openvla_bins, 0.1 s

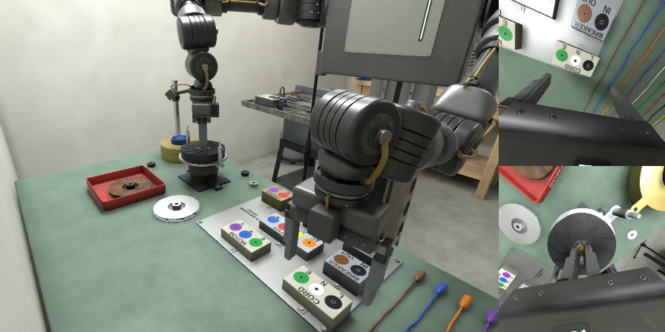R -130 -66 831, -3 92 40, -10 -40 91, 14. L 108 146 410, -3 92 40, 74 29 -60, 110. Base. Camera 1253, 3 -92 -40

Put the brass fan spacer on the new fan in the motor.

128 128 128 128 128 128 93 128 128 128 128 128 128 255 128 128 128
